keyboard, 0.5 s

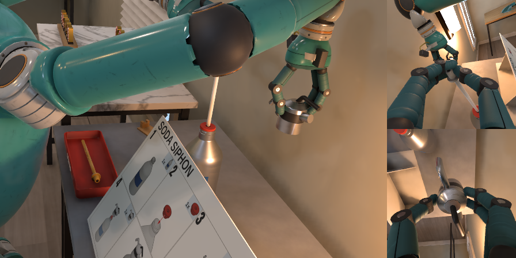R 250 310 745, 0 100 -1, 95 0 30, 42, tips 0 -30 145, 12 28 146, -12 29 146. L 90 206 840, 70 21 -68, -68 49 -55, 0, tips 0 10 144, 12 1 142, -12 -12 146. Base. Camera 646, 7 46 89, 99 -15 0

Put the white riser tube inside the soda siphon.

R> x15 L> f23
